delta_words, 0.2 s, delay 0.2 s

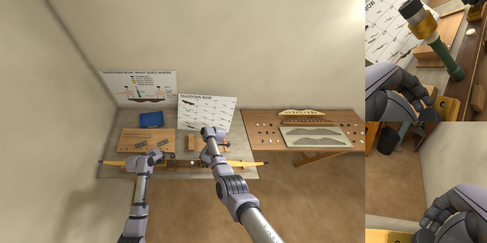R 159 854 233, 0 100 0, -48 0 -88, 43, tips 15 18 124, 23 76 125, 5 76 125, -11 40 66, -27 37 60. L -152 852 235, 0 100 0, -67 0 -74, 44, tips 15 -17 125, 23 -76 126, 5 -76 125, -11 -40 66, -27 -37 60. Base. Head 0 58. Camera 968, 0 85 53, 100 0 0

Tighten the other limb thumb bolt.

R left 1 up 1 near 1 ccw 9 tipright 1t500499500i500500500m500500500r500500500l500500499 L down 1 near 1 close 1t500500500i500499500r500500500l500500499 B500500500
